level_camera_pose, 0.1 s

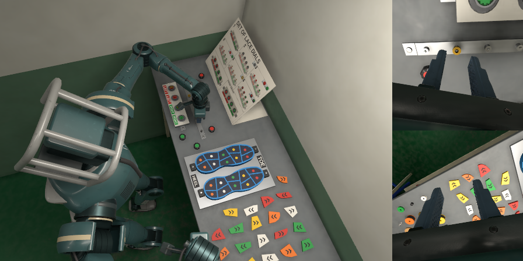R 32 845 26, 0 100 0, -4 0 100, 44. L 45 1103 638, 0 100 1, -4 -1 100, 33. Base. Camera 1156, 3 89 46, 100 -3 0
R508711257500600500496500600044 L511776409500600501496499600033 B500500500

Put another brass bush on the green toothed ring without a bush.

L511780409500600501496499600024
